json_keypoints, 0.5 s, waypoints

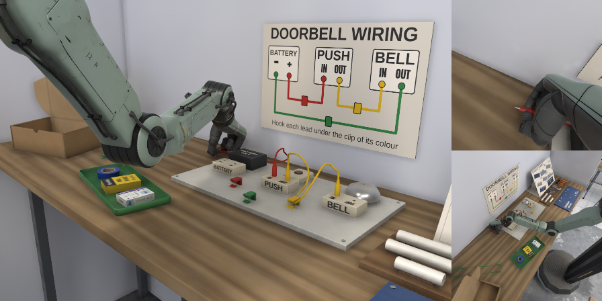R 762 279 6, -2 37 -93, 100 4 0, 0, tips 22 41 128, 25 67 131, 8 52 81, -13 49 73. Camera -110 -547 377, 71 65 -29, 67 -74 0
{"arm": {"points": [763.5, 234.1, 117.3, 751.6, 278.1, 5.9, 771.6, 278.9, 5.8], "thumb": [21.9, 41.1, 128.0], "index": [24.8, 66.7, 130.7], "middle": [8.0, 52.3, 81.5], "ring": [-13.3, 48.7, 72.7]}}

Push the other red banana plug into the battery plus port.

{"arm": {"points": [763.5, 234.4, 138.4, 751.4, 278.3, 27.0, 771.4, 279.2, 26.9], "thumb": [22.5, 44.7, 126.5], "index": [25.6, 62.4, 128.9], "middle": [8.0, 53.4, 75.9], "ring": [-13.3, 50.5, 67.7]}}
